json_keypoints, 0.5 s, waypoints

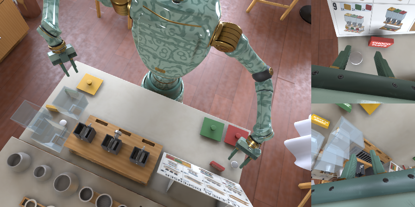R 391 -365 263, 23 35 -91, -83 56 0, 32. L 423 534 76, 67 -18 -72, -28 -96 -3, 56. Base. Camera 790 166 1153, -42 -10 -90, -38 92 7
{"right": {"points": [363.2, -406.9, 371.8, 412.4, -379.8, 262.7, 369.2, -350.9, 262.7]}, "left": {"points": [342.3, 555.8, 162.1, 412.1, 498.1, 74.8, 433.6, 570.9, 76.8]}, "base": [0.0, 0.0, 0.000]}

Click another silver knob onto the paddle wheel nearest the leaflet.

{"right": {"points": [363.3, -406.9, 371.8, 412.5, -379.8, 262.7, 369.2, -350.9, 262.7]}, "left": {"points": [339.8, 571.6, 139.2, 410.5, 513.6, 52.8, 430.1, 587.0, 53.0]}}
